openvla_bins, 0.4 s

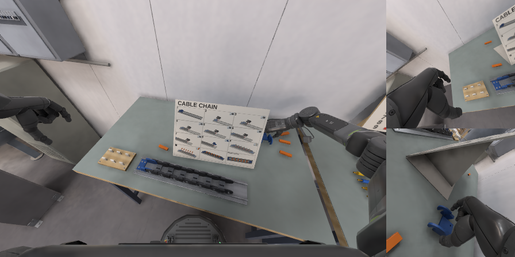R 423 40 751, 4 47 88, -98 -13 12, 48, tips 15 4 124, 15 91 126, 7 43 74, -10 40 66, -21 39 60. L -402 1 387, 0 66 75, 0 75 -66, 49, tips 15 -3 124, 15 -90 125, 6 -43 74, -10 -40 66, -21 -39 60. Base. Head 0 48. Camera 626, 0 -67 -74

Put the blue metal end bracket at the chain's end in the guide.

128 132 133 128 128 128 106 128 132 128 128 125 128 128 128 128 128 128 128 128 128 128 128 128 128 128 128 128 130 128 128 128 128 128 128 128 128 128 128 128 128 128 128 128 128 128 128 128 128
